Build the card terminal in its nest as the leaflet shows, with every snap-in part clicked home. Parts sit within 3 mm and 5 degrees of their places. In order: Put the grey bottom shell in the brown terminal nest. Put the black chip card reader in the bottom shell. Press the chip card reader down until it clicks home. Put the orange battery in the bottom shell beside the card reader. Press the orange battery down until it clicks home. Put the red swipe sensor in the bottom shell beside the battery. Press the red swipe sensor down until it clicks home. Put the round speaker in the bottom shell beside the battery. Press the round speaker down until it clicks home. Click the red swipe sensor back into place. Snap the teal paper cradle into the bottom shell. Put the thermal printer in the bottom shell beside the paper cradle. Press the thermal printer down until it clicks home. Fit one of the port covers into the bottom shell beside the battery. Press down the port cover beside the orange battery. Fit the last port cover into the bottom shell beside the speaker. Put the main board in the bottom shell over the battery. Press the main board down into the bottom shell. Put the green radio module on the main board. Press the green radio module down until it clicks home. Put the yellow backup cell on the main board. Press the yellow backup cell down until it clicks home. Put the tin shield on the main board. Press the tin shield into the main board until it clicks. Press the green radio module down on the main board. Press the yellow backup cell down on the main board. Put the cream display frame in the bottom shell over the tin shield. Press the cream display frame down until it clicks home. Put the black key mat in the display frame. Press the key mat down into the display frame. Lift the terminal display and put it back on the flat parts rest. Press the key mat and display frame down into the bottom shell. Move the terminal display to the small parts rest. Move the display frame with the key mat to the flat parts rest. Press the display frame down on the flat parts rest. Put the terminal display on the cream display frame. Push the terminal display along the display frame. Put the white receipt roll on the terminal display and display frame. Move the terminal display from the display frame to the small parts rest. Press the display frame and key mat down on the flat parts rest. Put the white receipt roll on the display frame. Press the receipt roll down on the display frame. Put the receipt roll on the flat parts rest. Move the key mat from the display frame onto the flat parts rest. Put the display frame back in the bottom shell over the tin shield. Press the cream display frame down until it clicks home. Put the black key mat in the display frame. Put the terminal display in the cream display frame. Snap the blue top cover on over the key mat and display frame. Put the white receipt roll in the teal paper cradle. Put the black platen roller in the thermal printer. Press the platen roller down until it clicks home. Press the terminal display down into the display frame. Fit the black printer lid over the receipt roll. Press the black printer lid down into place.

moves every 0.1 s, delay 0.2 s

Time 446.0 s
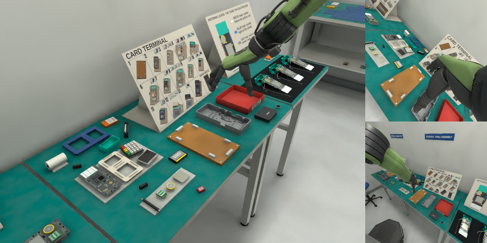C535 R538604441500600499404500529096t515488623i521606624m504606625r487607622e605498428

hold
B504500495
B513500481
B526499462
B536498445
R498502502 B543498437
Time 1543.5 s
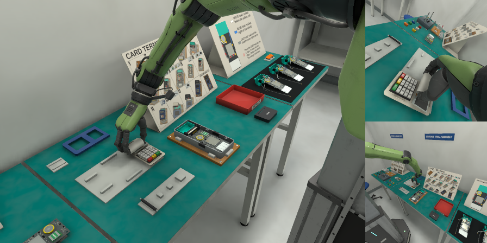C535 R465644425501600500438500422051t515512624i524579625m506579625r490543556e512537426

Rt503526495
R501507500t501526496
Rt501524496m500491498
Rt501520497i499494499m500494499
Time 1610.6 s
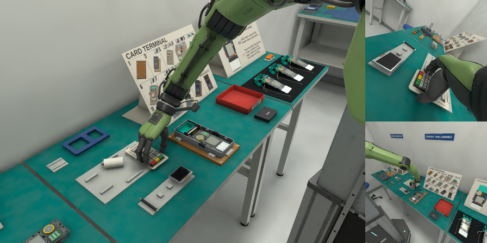C535 R480650420491599489438486423062t515508624i524585625m506586625r490540566e527544425

Rt501518498i499490499m500491498r500500497
Rr500500497
Rm500491499r500500497
Rt501516498i500492500m500492499r500500497
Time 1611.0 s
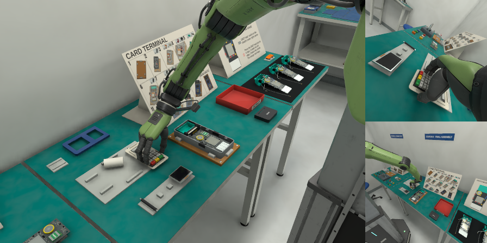C535 R480650420491599489438486423060t515510624i524584625m506585625r490540562e527544425

Rt501514499i500493500m500494500r500501497
Rt500512499i500494500
Rt500514499i499493500
Rt501524497i499487499m500488498r500501499
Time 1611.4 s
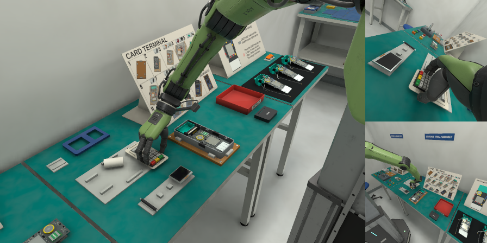C535 R480650420491599489438486423060t515510624i524584625m506585625r490541558e527544425

Rt502532494i499483498m499484497
Rt502533494r499501499
Ri499483498m499483497
Rt502527496i499485499m500486498
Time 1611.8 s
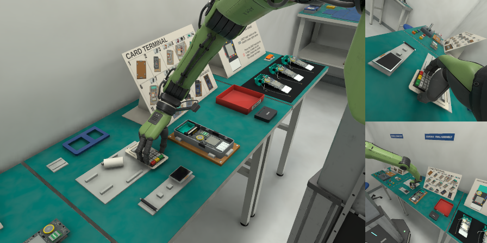C535 R480649420491599489438486423058t515510624i524584625m506584625r490542557e527544425

Rt501517497i499488499m500489498r500501498
Rt501508499i499493500m500494500
Rt500499500i499498500m500498500r500501498
Rt500497501i500499500m500499501r500499503
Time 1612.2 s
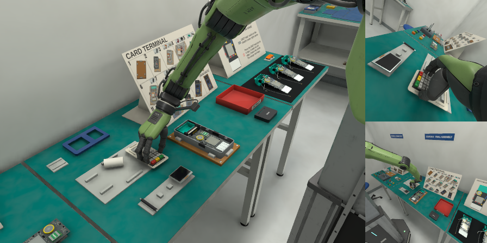C535 R480649419491599489438486423050t515516624i524581625m506582624r489543555e526544425

Ri500498500m500499501r501498506
Rr501498507
Rt500499500r500498506
Rr500499504
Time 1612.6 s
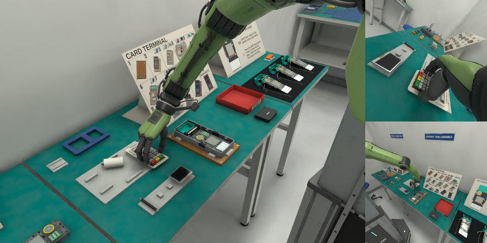C535 R480649419491599489438486422053t515514624i524582625m506582625r490542559e526544425

hold
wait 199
R499501501
hold
hold
